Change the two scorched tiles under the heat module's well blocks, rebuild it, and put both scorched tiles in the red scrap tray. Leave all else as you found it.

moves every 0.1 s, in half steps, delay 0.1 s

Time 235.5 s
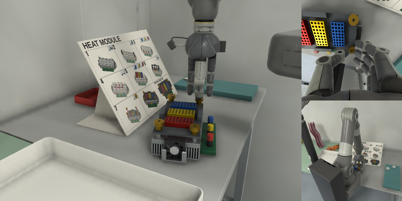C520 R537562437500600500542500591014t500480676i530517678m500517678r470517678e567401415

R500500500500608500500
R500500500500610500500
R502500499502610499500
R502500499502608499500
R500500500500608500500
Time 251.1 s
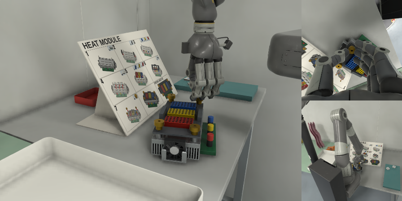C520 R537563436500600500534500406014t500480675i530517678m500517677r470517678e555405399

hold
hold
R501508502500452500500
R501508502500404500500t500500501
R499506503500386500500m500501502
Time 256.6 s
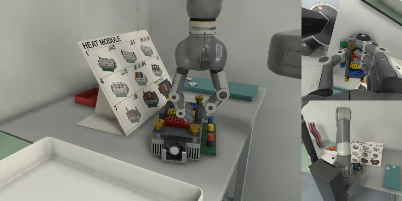C520 R526560388500600500402500520014t500481676i530517678m500518678r470517678e563401404

R499500498498502501500
hold
hold
hold
hold
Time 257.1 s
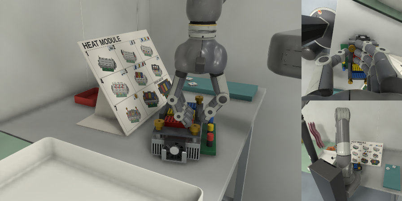C520 R526560388500600500403500523014t500481676i530517678m500518678r470517678e563401405

hold
R498510501
R496522502
R498522501
R498516501
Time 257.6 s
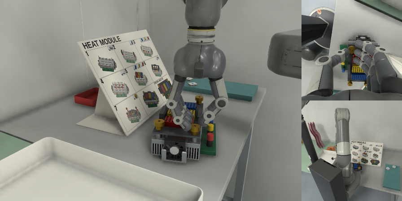C520 R525564388500600500403500523014t500480676i530517678m500518678r470517678e559403404

R500508500500502500500
R500506500
Rm500500501
hold
R500506500500492500500
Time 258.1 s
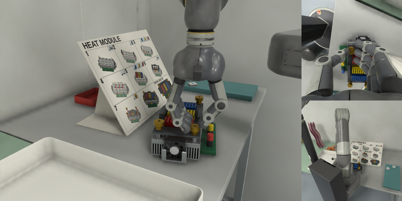C520 R526564388500600500403500523014t500480675i530517678m500518678r470517678e558403404

R500506500500452500500t500499501
R500508500500410500500
R501508502500390500500
R499506503500386500500m500499500
R499506503500388500500e496514540
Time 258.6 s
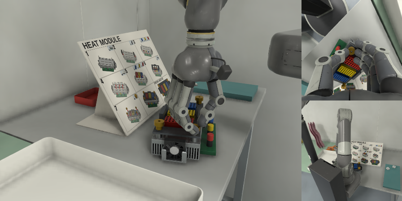C520 R526564388500600500414500448016t500480676i530517678m500519679r470517678e558405411

R499506503500388500500m500498500
R499506503500388500500t500500501
R500504500500390500500m500497500
R500504500500392500500m500497499
R501504502500392500500t500502500m500496499
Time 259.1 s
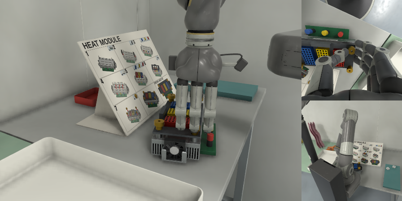C520 R525565388500600500502500400018t500479677i530517678m500519679r470517678e558408421

R501504502500394500500
R501504502500396500500
R501504502500398500500t500502500m500495499e496520540
R501504502500396500500t500503499e495526552
R501502502500416500500m500494498e498528553
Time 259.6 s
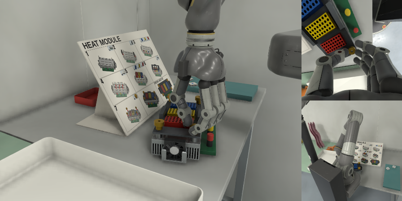C520 R526564387500600500585500447018t500479677i530517678m500520679r470517678e557413431

R501498502500458500500
R499494503500498500500m500493498
R499488503500530500500t500503499
R500488500500556500500e511478472
R502494499502582499500t500500499m500498499e505462430
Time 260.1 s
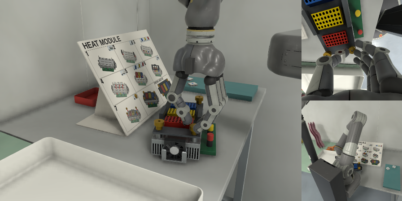C520 R526562388500600500582500443010t500481676i530517678m500515677r470517678e559412433

R500498500502600499500t500499500m500501500e502462420
R497498499500606500500m500503501
R501500502500610500500m500503501
R501500502500610500500
R499500498500608500500m500502500
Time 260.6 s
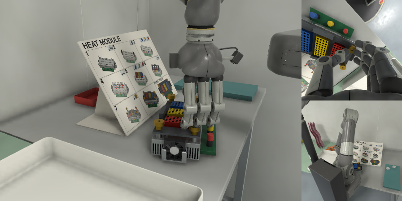C520 R526562388500600500495500400012t500481676i530517678m500516678r470517678e560405417

R500500500500608500500
R501500502500610500500
R502500499500610500500
R502500499500610500500
R500500500500608500500
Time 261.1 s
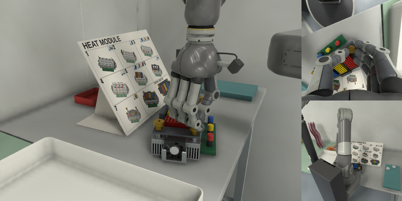C520 R526562388500600500411500455014t500481676i530517678m500518678r470517678e561403407

R500500500500608500500
R500500500500608500500
R500500500500608500500
R500500500500608500500
R500500500500610500500
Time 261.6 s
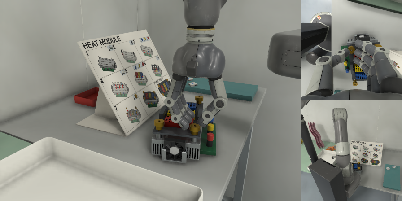C520 R525562388500600500416500554014t500481676i530517678m500518678r470517678e561402399

R500500500500610500500
R500498500502608499500
R500498500502608499500
R500500500501608502500
R501500502501608502500
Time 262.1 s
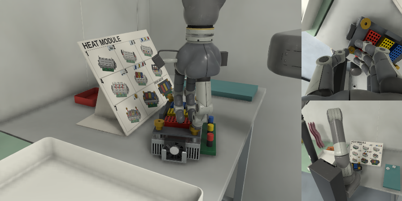C520 R525562388500600500506500600014t500481676i530517678m500518678r470517678e561401390

R503500501500608500500e502500477
R502500499500608500500
R500500500500608500500
R500500500500608500500
R500500500502608499500
